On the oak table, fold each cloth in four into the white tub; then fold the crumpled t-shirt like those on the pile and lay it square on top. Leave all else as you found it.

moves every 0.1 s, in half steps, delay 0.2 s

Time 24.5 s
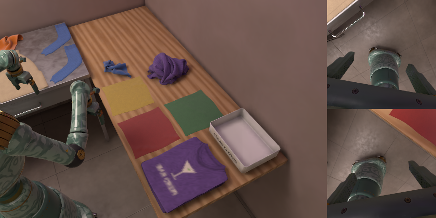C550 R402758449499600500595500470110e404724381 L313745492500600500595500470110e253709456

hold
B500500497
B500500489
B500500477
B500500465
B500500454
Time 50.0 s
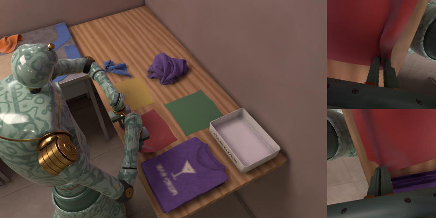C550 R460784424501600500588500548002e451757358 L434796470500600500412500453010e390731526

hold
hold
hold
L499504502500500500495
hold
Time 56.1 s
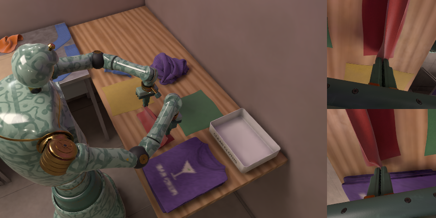C550 R495777441484598491586519547002e467736386 L466777489483598492413481454002e408717519

R511530505498500503500e481500533 L508530506497500505500
R509532504498500503500e484496533 L508530503498500506500
R507534505498500503500e484498530 L503530502499500504500
R503534502e483502527 L502532501
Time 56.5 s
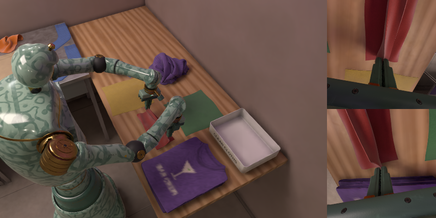C550 R498783443480597489586523546002e463737393 L468784490479597489415476454002e410720515

R503534502499500502500e486500524 L500534500499500502500
R502530501e488498521 L500532500
R502518501 L498520499
hold
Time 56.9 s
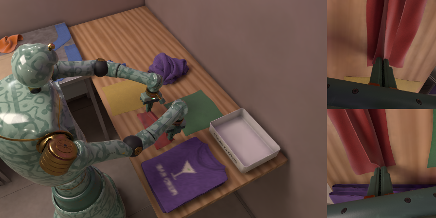C550 R499791443477597488585526546002e460736399 L469791490477597488415474454002e411723510

R498500499
hold
R498496499 L497498500
R496482499501498498500 L494486501501500498500
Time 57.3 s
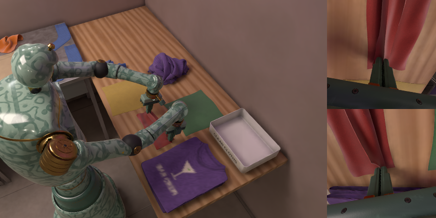C550 R499793444478597488585525546002e459736400 L469792490477597489415475454002e411724509

R488468499501500496500 L489474502502500497500
R486462500501500496500 L484466501502500497500
R484462499502500497500 L484466501502500497500
R486460500502500497500 L486468502501500496500
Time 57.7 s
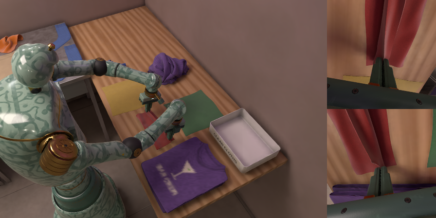C550 R498789444480597489586523546002e459738398 L468790491479597489415476454002e410723512

R486460500502500497500 L486468502501500496500
R486460500502500497500 L486466502503500495500
R487462498503500495500 L484468501503500495500
R483466493503500495500 L481472496503500495500
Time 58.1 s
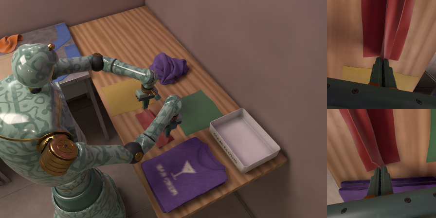C550 R494780444483598491586519547002e461740393 L465782491483598491414481453002e406721518

R478472487503500495500 L477476491503500495500
R474474484503500492500 L475480487503502495500
R474476484503502492500 L475480487505500493500
R474476484503502495500 L475480487505500493500
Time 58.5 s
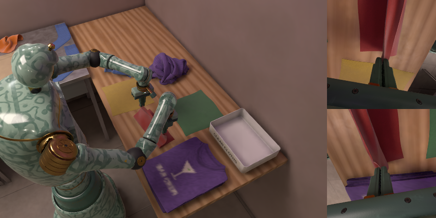C550 R490774442488599494587514548002e464740386 L461776490488599494413486453002e402718524

R474474484503500495500 L475480487505500493500
R474474484505500493500 L475480487503500495500
R474478484503500492500 L475480487503500495500
R473492483 L473494486503500495500
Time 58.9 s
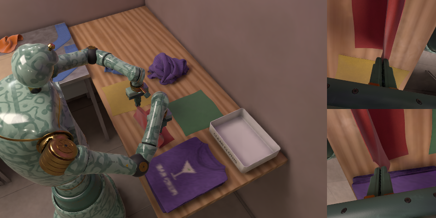C550 R485769439493600497588507548002e467740378 L456772487493600497412493453002e399716528

R474508484501500498500 L471510485
R473516483502500497500 L471518485501500498500
R473518483 L470516487502500497500
R473516483501500496500 L469516485
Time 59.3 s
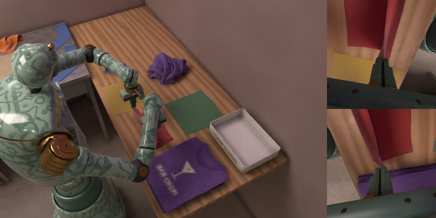C550 R479768436496600498588504548002e467740373 L450772484496600499412496452002e396716530

R473516483 L470518484502500497500
R473518483501500498500 L471518485
R474518484501500498500 L472518488502500497500
R481522489 L476524488
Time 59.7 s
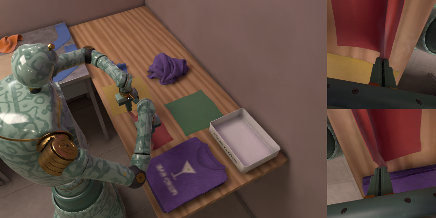C550 R473772433499600500588501548002e464745368 L444776481499600500412499452002e393718531

R490522493 L486524495
R509508504499500502500 L505510503499502502500
R525492513498500503500 L519494511497502505500
R533482516497500505500 L526484516497500508500
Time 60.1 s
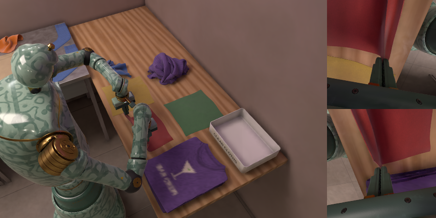C550 R469776431500600500588500548002e460750366 L440780479500600500412500452002e391721531

R533482516495500507500 L526484516498500506500
R533490516495500507500 L526492516497500508500
R532502517494500508500 L526500516496500509500
R533508516494500508500 L524506514496500509500
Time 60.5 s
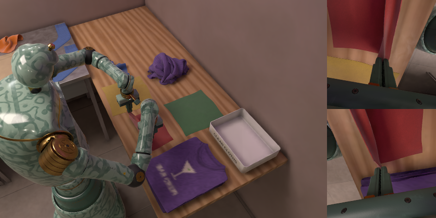C550 R476773435495600497588506548002e463746370 L446778482495600498412495453002e393719531

R533508516496500509500 L524506514496500509500
R533506516496500509500e509480529 L524506514496500509500
R531508515494500508500e511478530 L524508514496500509500
R530514513495500507500 L522512513496500509500
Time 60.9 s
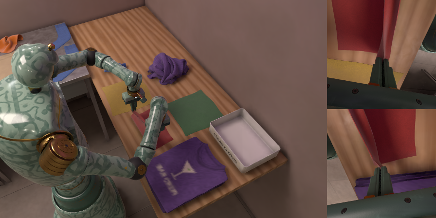C550 R482775438487599494587514548002e465743376 L451779484488599494413486453002e397719528

R527518514495500507500 L520516514496500509500
R526520511495500507500 L520516514497500508500
R525522510495500507500e491492540 L520518514497500508500
R525522510495500507500e486492544 L519518511497500508500
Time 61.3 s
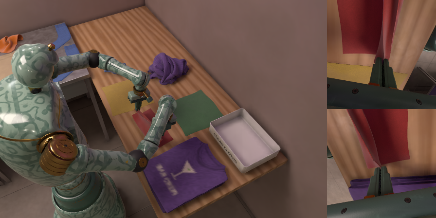C550 R487778441482598491586520547002e466739383 L455781487482598491414480454002e401720524

R524522512495500507500e486488548 L518518513497500508500
R520524509495500507500e486484548 L515518510497500508500
R515528506495500507500e486482548 L511520508496500509500
R514528505495500507500e487474550 L511520508496500509500
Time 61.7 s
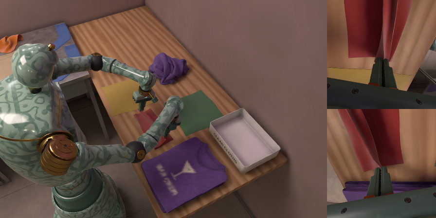C550 R492783444476596488585527546002e463737392 L459785489476596488415473454002e405721520

R512526504494498505500e493468549 L509520509497500508500
R508518503496498502500e495476531 L504512505
hold
R501498498 L499498502500502500500
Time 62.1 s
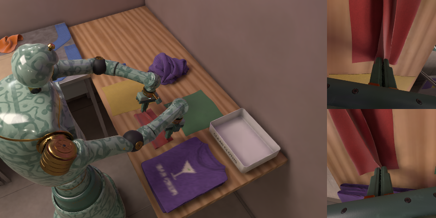C550 R495790445470594484583534545002e461732403 L462790490470594484417466455002e409723514

hold
hold
R506500502500500497500 L505502506501500498500
R509502504501500496500 L513502509
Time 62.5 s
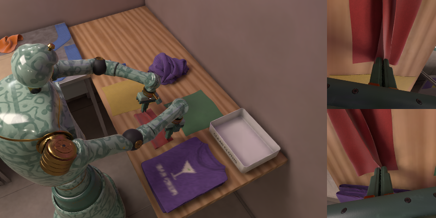C550 R496790445470594484583534545002e460731404 L462790490470594484417466455002e409723513

R511502505502500494500 L516504511502500497500
R512504504505500493510 L516504511503500495510
R510502502505500493506 L511502508503500495505
R506500502502500494500 L508500503502500497497
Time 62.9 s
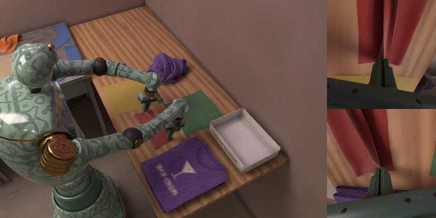C550 R497791446472595485584531545002e460730405 L464791492471595485417468455002e410723512

R505500503501500496504 L506500502502500497500
R504502505502500497509 L506502502502500497507
R503502502503500495500
R503502502503500495506 L504502501502500497506
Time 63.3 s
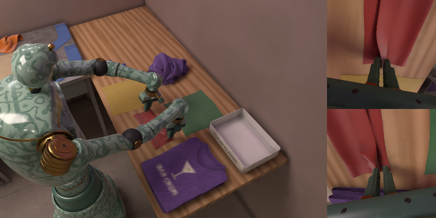C550 R499792447476596487585527546014e460731405 L466792493474596487416471454014e410723511

R508502503502500494500 L507500505502500494500
R510500507503500492506 L510500507503500492506
R511500508504498491500 L513502506504500491500
R511500505506500492500 L514502505506502492500
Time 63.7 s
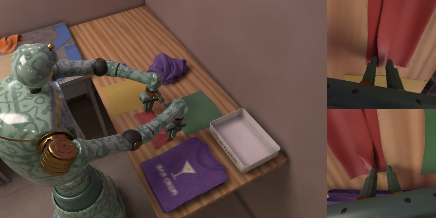C550 R501792448480597489586522546026e459733404 L468792494477597488415474454026e410723511

R513500506506500492500 L517500507506500492500
R513500506504500491504 L519498511504500491504
R513500506504500491500 L521498512504500491500
R513498506504500491500 L519498511506500492500
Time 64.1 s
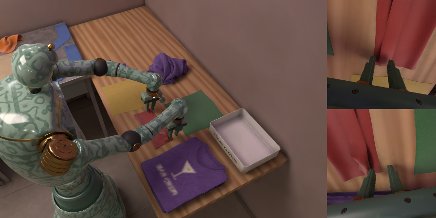C550 R503792449486599493587515547030e458734404 L471792496483598492414481453030e410723511

R513496506506500492500 L520496509505500489500
R513496506506500492500 L519496511505500489500
R511496508504500491500 L521496512505500489500
R511494508504500491500 L519492511505500489500
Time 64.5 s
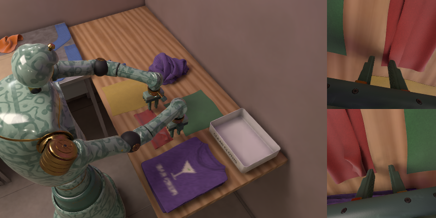C550 R506792450492600496588509547030e457735404 L475792498489599495413488453030e411723511

R509482504505500493500 L516480509504500491500
R508468503503500495500 L511468505505500493500
R505462503501500496500 L509462504505500493500
R503464502501500496500 L508464503503500495500
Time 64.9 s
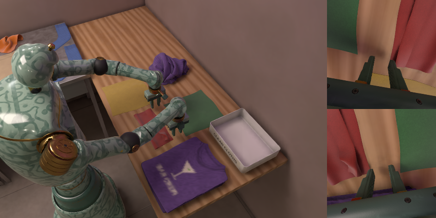C550 R509790452498600499588502548030e457736404 L479789500496600498412496453030e411722512

R502476501 L505476503502500497500
hold
hold
R485502494500500500503e499518484 L489504492500500500504
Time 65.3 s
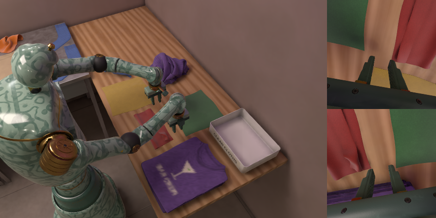C550 R509784453500600500588500548030e457736403 L481783501500600501412500453030e411719514

R471506489500500500507 L478508487500500500507
R463508486 L471508482
R463508486500500500503 L473506483500500500504
R463510486 L473508483
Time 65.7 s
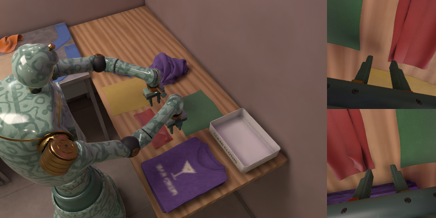C550 R506784452501600500588500548037e456740400 L479785500500600501412500453037e409720516

R463510486502500501504 L473510483500500500503
R463508486 L472510480
R465508488 L474508482
R479514492 L484512489
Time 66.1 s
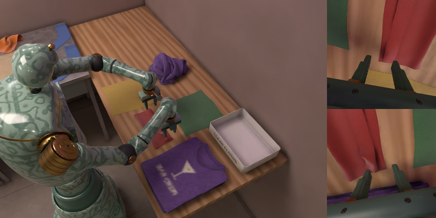C550 R498787448501600501588499547044e453747395 L472787496500600501412501453044e405722519

R492518497 L492516497
R498518499 L499518502
R498518499 L500518500
R500518500 L500518500
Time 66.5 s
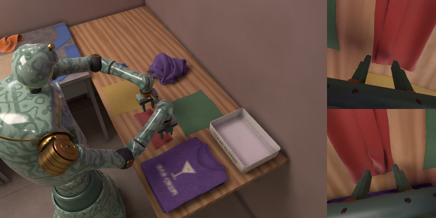C550 R494789447500600501588499548044e449751393 L470789494500600501412501453044e403724520

R500518500e497500500 L500518500
R500518500 L500518500
R498516499 L498516499
R498510499 L498510499
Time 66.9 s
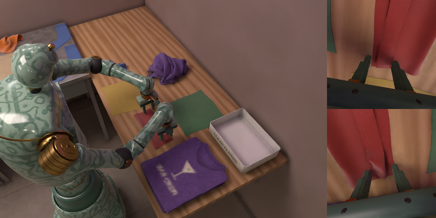C550 R494794447500600501588500547044e448751393 L470794494500600501412500453044e403725519

hold
hold
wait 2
R500498500498500499494 L500498500500500500495
hold
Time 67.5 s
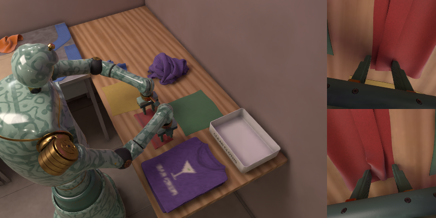C550 R494796447500600501588500547044e447752393 L470796494500600501412500453044e403727518

R498500499500500500500
R498500499
hold
R500498500500500500495 L498498499500500500494
